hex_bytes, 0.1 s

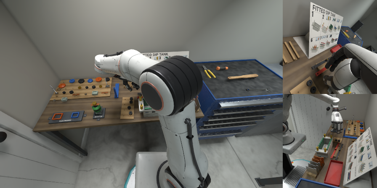R -54 556 552, 8 100 2, 88 -7 47, 23, tips 21 44 176, 33 89 178, 9 89 178, -14 57 93, -31 56 85. Base. Camera 710, 0 75 66, 100 0 0

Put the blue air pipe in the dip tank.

8B67757F87E7821644D41800800800800800800800800800800800800800800800800800800
